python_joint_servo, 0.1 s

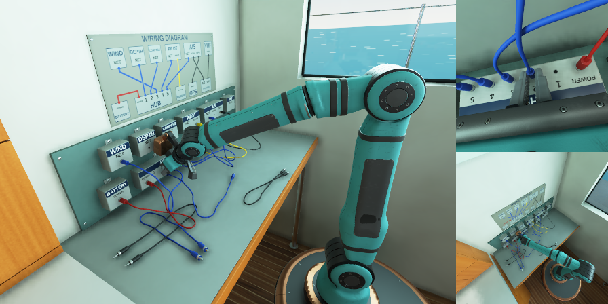R joints -16 -4 116 -27 26 36, 732 146 67, 71 0 -70, 0 100 0, 12. Camera 107 696 531, 47 -76 -44, -86 -51 -4
arm.servo_j([-0.278, -0.063, 2.029, -0.474, 0.448, 0.629])
arm.gripper.move(0.012)

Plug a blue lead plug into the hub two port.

arm.servo_j([-0.277, -0.061, 2.028, -0.471, 0.448, 0.625])
arm.gripper.move(0.024)
